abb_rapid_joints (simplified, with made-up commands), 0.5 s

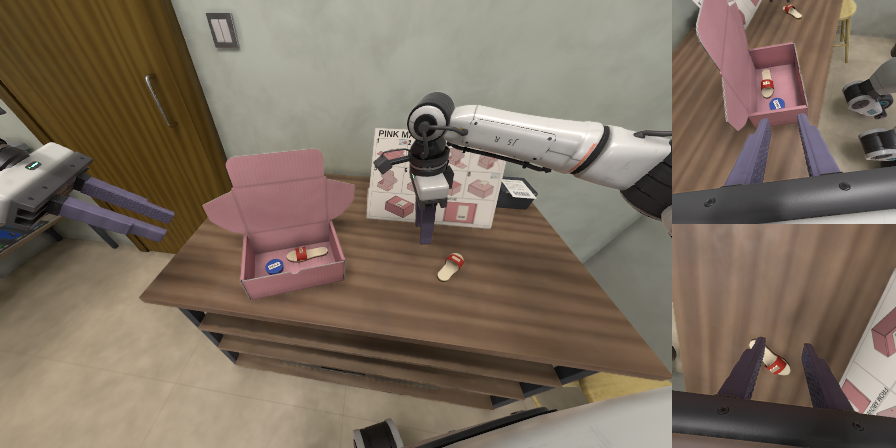R joints 94 49 -90 96 -92 103 -25, 471 -310 792, -7 -20 -98, 95 -32 0, 49. L joints 101 59 -94 83 -44 78 -69, 502 212 898, 0 -71 -71, -100 0 0, 36. Torso joints 191. Base. Head -14 43. Camera 151 -19 1166, 71 -17 -68, -24 -97 0
T_ROB_R: MoveAbsJ [93.8,49.3,-90.1,95.7,-92.4,103.3,-25.5], v10, fine, tool0;
T_ROB_R: g_MoveTo 48.7;
T_ROB_L: MoveAbsJ [101.2,59.4,-94.3,83.4,-43.5,77.8,-68.7], v10, fine, tool0;
T_ROB_L: g_MoveTo 36.2;
Set_torso [191.4];
Set_base [0.0,0.0,0.0];
Set_head [-13.6,42.9];

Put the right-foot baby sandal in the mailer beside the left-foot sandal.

T_ROB_R: MoveAbsJ [92.1,58.6,-89.3,89.3,-90.7,104.5,-7.9], v200, fine, tool0;
Set_head [-13.5,42.9];
